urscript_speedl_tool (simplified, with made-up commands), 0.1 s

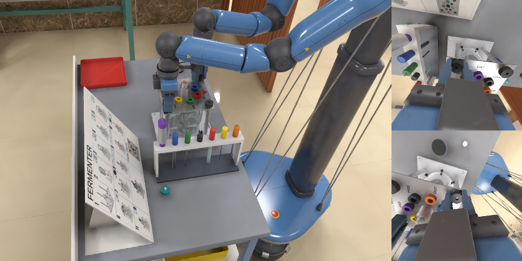R 65 762 1014, 0 100 0, 76 0 65, 26. L -40 763 853, 0 100 0, -18 0 98, 26. Base. Camera 959, 5 72 70, 100 -7 0

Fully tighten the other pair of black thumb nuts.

right: speedl(in_tool([0.000, 0.000, 0.000, 0.00, 0.00, 0.00]), a=5)
right: rq_move(254)
left: speedl(in_tool([0.000, 0.000, 0.000, 0.00, 0.00, 0.33]), a=5)
left: rq_move(255)
set_base([0.000, 0.000, 0.00])
